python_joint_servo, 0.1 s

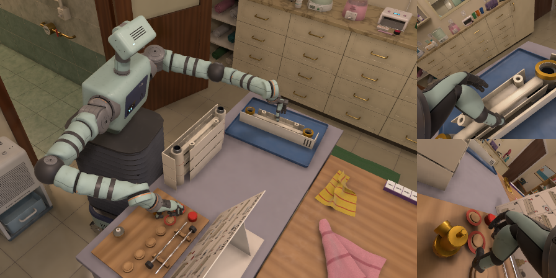R joints 17 99 -18 107 121 -45 -11, 473 -404 880, 1 0 -100, 82 57 1, 30, tips 13 10 91, 13 69 91, 5 37 62. L joints 88 34 -45 44 71 -115 143, 733 275 931, 24 -14 -96, -17 -98 10, 66, tips 13 0 104, 18 -79 106, 3 -79 105. Torso joints 182. Base. Camera 821 -1034 1968, -23 68 -69, 93 36 4
right.servo_j([0.291, 1.735, -0.308, 1.875, 2.106, -0.792, -0.195])
right.gripper.move(0.030)
right.move_thumb(0.013, 0.010, 0.091)
right.move_index(0.013, 0.069, 0.091)
right.move_middle(0.005, 0.037, 0.062)
left.servo_j([1.530, 0.588, -0.789, 0.766, 1.233, -2.005, 2.498])
left.gripper.move(0.066)
left.move_thumb(0.013, 0.000, 0.104)
left.move_index(0.018, -0.079, 0.106)
left.move_middle(0.003, -0.079, 0.105)
torso.move(0.182)
base.move(0.000, 0.000, 0.000)

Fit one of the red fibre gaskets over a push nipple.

right.servo_j([0.284, 1.714, -0.319, 1.874, 2.076, -0.776, -0.198])
right.move_thumb(0.013, 0.010, 0.090)
